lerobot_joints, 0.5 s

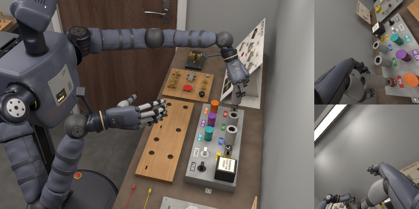R joints 38 30 -10 136 -138 61 -90, 498 -90 385, 33 93 -14, 92 -28 29, 96, tips 15 -12 123, 21 106 124, 4 106 125, -13 107 122, -28 104 102. L joints 79 39 -58 49 88 -67 -63, 734 348 147, 28 17 -95, -51 86 0, 37, tips 15 -18 124, 24 -71 126, 6 -70 125, -10 -43 56, -22 -42 51. Torso joints 709. Base. Camera 789 -816 1072, -25 70 -67, 94 34 0
{"right_j1.pos": 37.6, "right_j2.pos": 30.1, "right_j3.pos": -10.4, "right_j4.pos": 136.1, "right_j5.pos": -137.6, "right_j6.pos": 61.0, "right_j7.pos": -90.5, "right_grip.pos": 100, "right_thumb_x.pos": 15.0, "right_thumb_y.pos": -12.0, "right_thumb_z.pos": 123.1, "right_index_x.pos": 21.1, "right_index_y.pos": 105.6, "right_index_z.pos": 124.2, "right_middle_x.pos": 4.0, "right_middle_y.pos": 106.3, "right_middle_z.pos": 125.3, "right_ring_x.pos": -12.5, "right_ring_y.pos": 106.7, "right_ring_z.pos": 121.6, "right_little_x.pos": -28.1, "right_little_y.pos": 104.4, "right_little_z.pos": 102.2, "left_j1.pos": 78.8, "left_j2.pos": 39.3, "left_j3.pos": -58.4, "left_j4.pos": 49.3, "left_j5.pos": 88.4, "left_j6.pos": -67.1, "left_j7.pos": -62.6, "left_grip.pos": 39, "left_thumb_x.pos": 15.2, "left_thumb_y.pos": -18.0, "left_thumb_z.pos": 124.4, "left_index_x.pos": 23.6, "left_index_y.pos": -70.6, "left_index_z.pos": 125.6, "left_middle_x.pos": 6.2, "left_middle_y.pos": -70.1, "left_middle_z.pos": 125.5, "left_ring_x.pos": -9.9, "left_ring_y.pos": -43.3, "left_ring_z.pos": 55.8, "left_little_x.pos": -21.8, "left_little_y.pos": -42.1, "left_little_z.pos": 50.6, "t1.pos": 709.4, "forward.pos": 0.0, "left.pos": 0.0, "turn_left.pos": 0.0}

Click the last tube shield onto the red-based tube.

{"right_j1.pos": 37.5, "right_j2.pos": 30.2, "right_j3.pos": -10.3, "right_j4.pos": 136.2, "right_j5.pos": -137.5, "right_j6.pos": 61.0, "right_j7.pos": -90.5, "right_grip.pos": 100, "right_thumb_x.pos": 14.9, "right_thumb_y.pos": -12.0, "right_thumb_z.pos": 123.1, "right_index_x.pos": 21.1, "right_index_y.pos": 105.6, "right_index_z.pos": 124.3, "right_middle_x.pos": 3.9, "right_middle_y.pos": 106.3, "right_middle_z.pos": 125.3, "right_ring_x.pos": -12.6, "right_ring_y.pos": 106.7, "right_ring_z.pos": 121.6, "right_little_x.pos": -28.2, "right_little_y.pos": 104.3, "right_little_z.pos": 102.2, "left_j1.pos": 72.5, "left_j2.pos": 38.8, "left_j3.pos": -57.3, "left_j4.pos": 49.0, "left_j5.pos": 88.1, "left_j6.pos": -61.8, "left_j7.pos": -65.2, "left_grip.pos": 24, "left_thumb_x.pos": 16.1, "left_thumb_y.pos": -38.3, "left_thumb_z.pos": 119.7, "left_index_x.pos": 22.3, "left_index_y.pos": -60.3, "left_index_z.pos": 123.4, "left_middle_x.pos": 5.8, "left_middle_y.pos": -59.6, "left_middle_z.pos": 122.3, "left_ring_x.pos": -10.1, "left_ring_y.pos": -43.5, "left_ring_z.pos": 55.6, "left_little_x.pos": -21.1, "left_little_y.pos": -41.3, "left_little_z.pos": 51.3, "t1.pos": 709.4, "forward.pos": 0.1, "left.pos": 0.0, "turn_left.pos": 0.0}
